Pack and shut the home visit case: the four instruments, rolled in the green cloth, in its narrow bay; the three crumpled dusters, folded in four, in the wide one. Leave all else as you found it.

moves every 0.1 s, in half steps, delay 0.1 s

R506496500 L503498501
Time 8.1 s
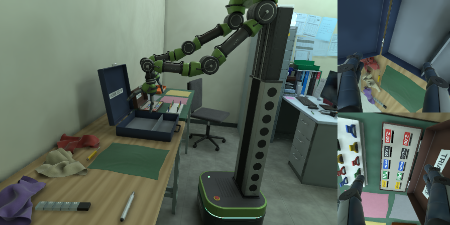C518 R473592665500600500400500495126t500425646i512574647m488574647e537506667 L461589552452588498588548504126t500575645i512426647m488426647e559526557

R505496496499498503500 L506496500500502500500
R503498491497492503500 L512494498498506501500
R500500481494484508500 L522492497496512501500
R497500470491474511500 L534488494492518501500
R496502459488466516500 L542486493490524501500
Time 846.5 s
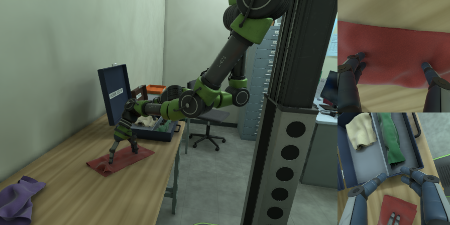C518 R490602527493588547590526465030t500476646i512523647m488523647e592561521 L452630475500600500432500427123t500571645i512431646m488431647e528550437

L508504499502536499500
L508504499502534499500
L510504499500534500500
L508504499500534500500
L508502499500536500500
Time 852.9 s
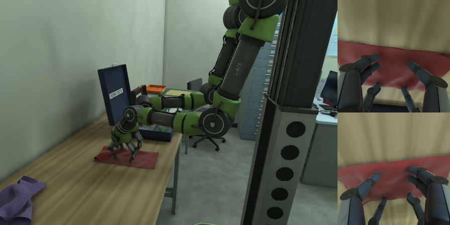C518 R457627488501599489599497483060t500461646i512538647m488538647e557558512 L453627466504599510401503515059t500539645i512462647m488462646e545559419

R502502499 L502500499
R502504499 L503504501
R502506499 L503506501
R502504499 L503506501
R502504499 L503506501
R502504499 L502506499
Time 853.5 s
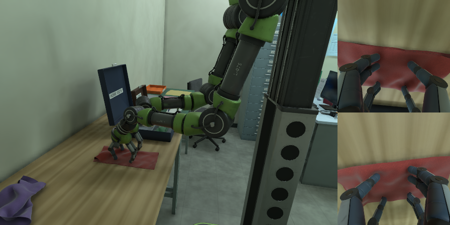C518 R457628488501599489599497483060t500461646i512538647m488538647e557558512 L453628466504599510401503515059t500539645i512462647m488462646e544559419

R502506499 L502508499
R502506499 L502508499
R502506499 L503508501
R502506499 L503508501
R502506499 Lt500501500
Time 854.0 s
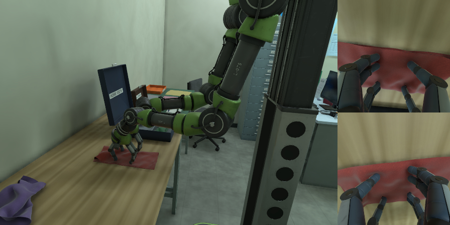C518 R457629488501599489599497483060t500461646i512538647m488538647e556558512 L453630467504599510401502515059t500539645i512462646m488462646e544559419

R500506500 L503506501
R500504500
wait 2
Rt500504500i500496500m500496500 Lt500496500i500504500m500504500
R502504499t500505500i500495500m500495500 L502504499t500495500i500505500m500505500
hold
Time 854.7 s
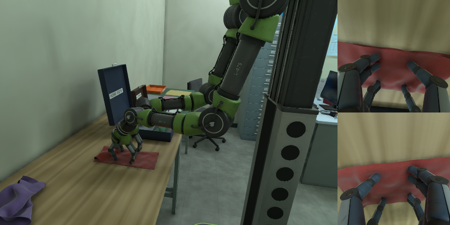C518 R457630488501599489599498483059t500462646i512538647m488538647e556558511 L453630467504599510401502515059t500538645i512462646m488463646e544559419

Rt500505500i500495500m500495500 Lt500495500i500505500m500505500
Rt500505500i500495500m500495500 Lt500495500i500505500m500505500
R504506501t500505500i500495500m500495500 L504506499m500505500
Rt500505500i500495500m500495500 Lt500496500i500505500m500505500
R504504501t500505500i500495500m500495500 L504504499t500496500m500505500
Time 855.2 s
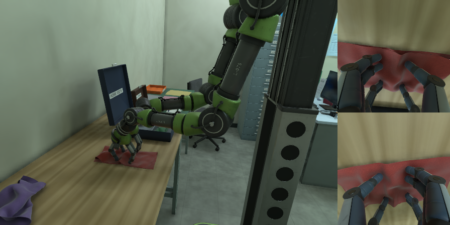C518 R456630488500599489599498483046t500468645i512533647m488530647e556558511 L453630467504599510401502515047t500532645i512466646m488470647e544559419

Rt500505500i500495500m500495500 Lt500496500i500504500m500505500
Rt500505500i500495500m500495500 L504506499t500496500i500504500m500505500
Rt500505500i500495500m500495500 Lt500496500i500504500m500505500
R503506501t500505500i500495500m500495500 Lt500496500m500505500
Rt500505500i500495500m500495500 Lt500496500i500504500m500505500
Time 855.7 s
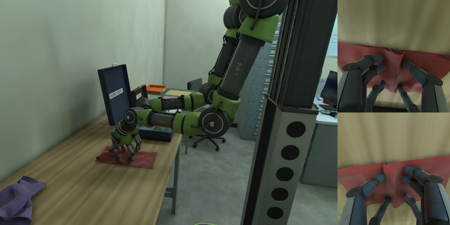C518 R456630488501599489599498483034t500474645i512528647m488524647e556558511 L453630467504599510401502515038t500528645i512469646m488477647e544559419

Rt500505500i500495500m500495500 L504504499t500496501i500504501m500505500
R504504501t500505500i500495500m500495500 Lt500496501m500505500
Rt500505500i500495500m500495500 L502506499t500496500i500499500m500505500
Rt500505500i500495500m500495500 Lt500495500i500498500m500505500
R502506499t500505500i500495500m500495500 Lt500494500m500505500
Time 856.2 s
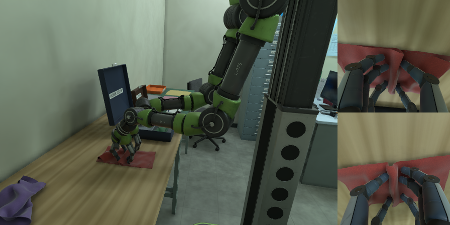C518 R456630488501599489599497483021t500481645i512523646m488517647e556558511 L453629467504599510401502515028t500523646i512472647m488484647e544559419

Rt500504500m500495500 L504504499m500505500
R502504499t500504500i500496500m500495500 Lt500495500m500505500
R504504501t500504500i500496500m500494499 Lt500495500m500505500
Rt500505500i500496500m500494499 L504506499t500495500m500505500
Rt500505500i500496500m500493499 Lt500495500m500505500
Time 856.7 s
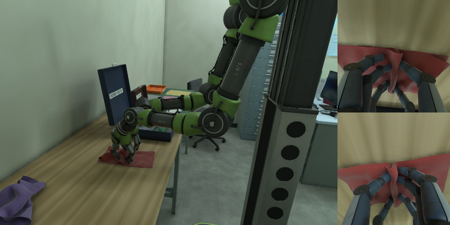C518 R456630488501599489599497483011t500486645i512518646m488511647e556558511 L453630467504599510401502515018t500516645i512471646m488490647e544559419

R504506501t500503500i500495500 Lt500495500m500506500
Rt500499500m500493499 Lt500495500m500506500
Rt500499500i500495500m500493499 Lt500495500m500507499
Ri500495500m500494499 Lt500497500
R503504501i500495500m500494499 Lt500488494i500509498m500512494
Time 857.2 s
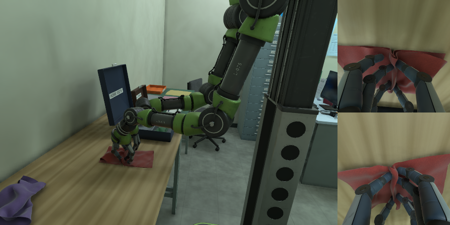C518 R456630488501599489599498483005t500488646i512514646m488506647e556558511 L453629467504599510401502515011t500511646i512471646m488495648e544559419

Ri500495500 Lt500477487i500519495m500521489
Ri500495500 Lt500470480i500525492m500527483
R503506501i500494500 Lt500472482m500526484
Li500512496m500527484
Rt500507497i500495498m500493497 L501506497
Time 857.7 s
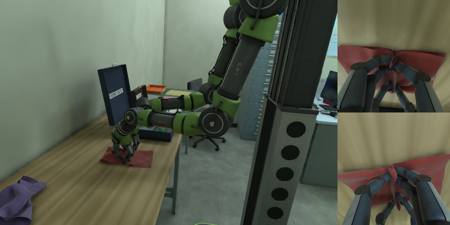C518 R456629488501599489599497483003t500487646i512511647m488504648e556558511 L453630467504599510401502515000t500506643i512488642m488495647e544559419

R503504501t500519491i500487494m500484492
Rt500529483i500479488m500476486 Li500508497
Rt500531481i500478488m500474484
R505504503
R505506503
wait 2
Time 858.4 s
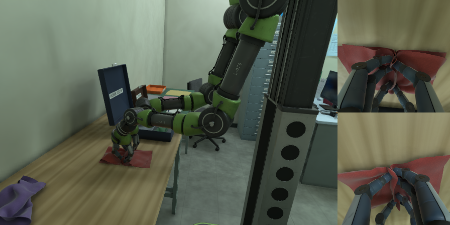C518 R456630488500599489599498483000t500488645i512506645m488503647e556558511 L453630467504599511401502515000t500506643i512488642m488495647e544559419

hold
hold
hold
hold
hold
hold
hold
R503506501
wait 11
L503506497
hold
hold
hold
hold
hold
hold
R505502503 L503502497
R505498503 L503498497
R505492503 L501492497
R505484503503500501500 L501484497499498503500
R505474503501500504500 L501474497m500528485
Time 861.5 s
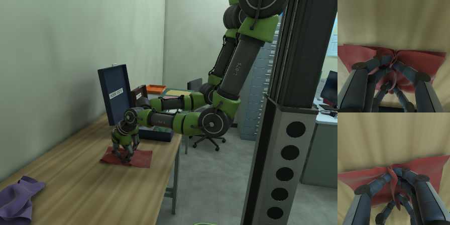C518 R456629488501599489599497483000t500488645i512506645m488504647e556558511 L453629467504599510401503515000t500506643i512488642m488495647e544559419

R505466503 L503466497499498504500
R505460503501500504500 L503458497499500504500
R505454503502500506500 L503454497499500504500t500474484
R505448503502500506500 L501448497500500506500
R503442503502500506500 L501442497500500506500i500508497
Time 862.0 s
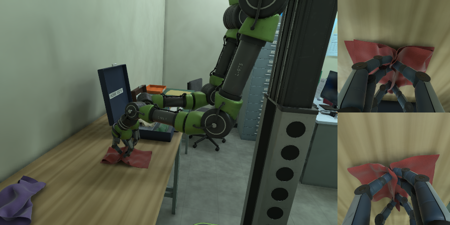C518 R457622488498599490599501484000t500488645i512506645m488504647e559559512 L453622467501599510401500514000t500505643i512489642m488495648e546560418

R503438501502500506500 L501438497500500506500m500529484
R503436501502500508500 L503438497500500506500t500474483
R503436501502500508500 L503438497501500508500
R503436503502500508500 L503436497501500508500
R505436503501500510500 L501436497501500510500
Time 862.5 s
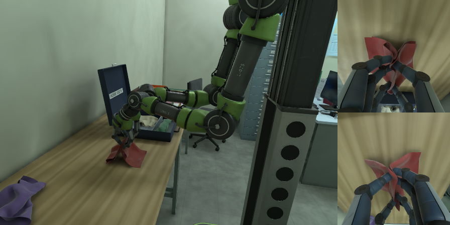C518 R457610488493599491599506484000t500488645i512506645m488504647e561559512 L453610467496599511401494514000t500505643i512489642m488495648e548560417

R505436503501500510500 L501436497501500510500
R505436503502500512500 L503436497501500510500
R503436501504500511500 L503436497500500513500
R503438501504500511500 L503436497500500513500
R503438501504502513500 L504436499500500515500
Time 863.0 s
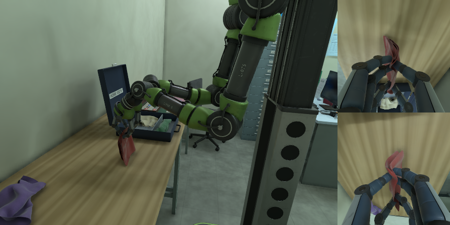C518 R457596488485599492598514484000t500488645i512505645m488504647e564560513 L453596467488598512402486514000t500505643i512489642m488495648e551561416

R505436503502502514500 L504436499502500514500
R505436503503502516500 L504438499502500514500
R505440503502500514500 L503442497502500514500
R503448501502500514500 L503448497500500515500
R503460501 L503460497
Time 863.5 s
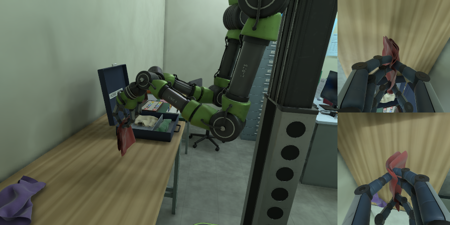C518 R457585488476597494596523484000t500488645i512505645m488504647e566560513 L453585467479597514404477514000t500505643i512489642m488495648e553561415

R503472501502500508500 L501472497501500508500
R503484501501500504500 L501484497
hold
hold
hold
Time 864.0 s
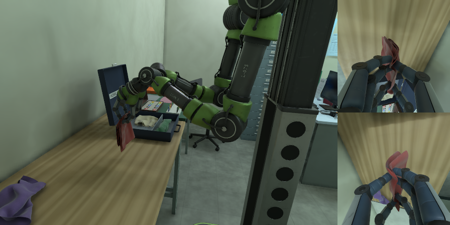C518 R457581488472596495595527485000t500488645i512505645m488504647e567560513 L453581467475596515405473514000t500505643i512489642m488495648e554561415

hold
hold
hold
hold
hold
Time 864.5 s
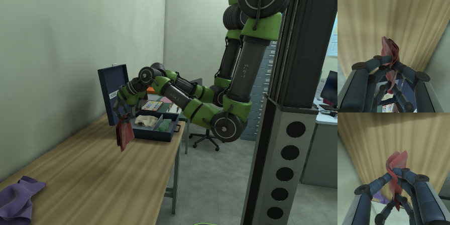C518 R457581488472596495595527485000t500488645i512505645m488504647e567560513 L453581467475596515405473514000t500505643i512489642m488495648e554561415

hold
hold
hold
hold
hold
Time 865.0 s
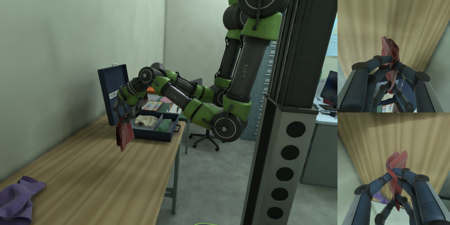C518 R457581488472596494595527485000t500488645i512505645m488504647e567560513 L453581467475596515405473514000t500505643i512489642m488495648e554561415

hold
hold
hold
hold
hold
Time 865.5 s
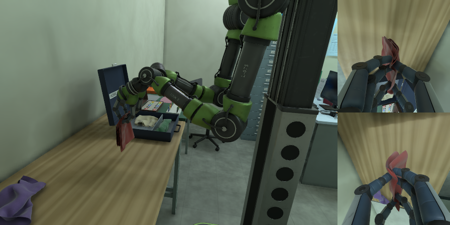C518 R457581488472596495595527485000t500488645i512505645m488504647e567560513 L453581467475596515405473514000t500505643i512489642m488495648e554561415

hold
hold
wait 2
B500499500
B500493500
R503498503 L502498499 B500483500
